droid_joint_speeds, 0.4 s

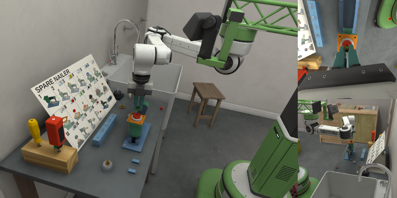R joints 17 92 -85 132 95 -92 7, 651 266 211, 0 0 -100, -95 -30 0, 12. Torso joints 402. Base. Camera 465 900 657, 19 -83 -52, -95 -29 11

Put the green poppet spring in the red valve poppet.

[-0.02, -0.01, -0.04, -0.01, -0.03, 0.02, 0.01, 0.91, -0.005, 0.000, 0.000, 0.000]
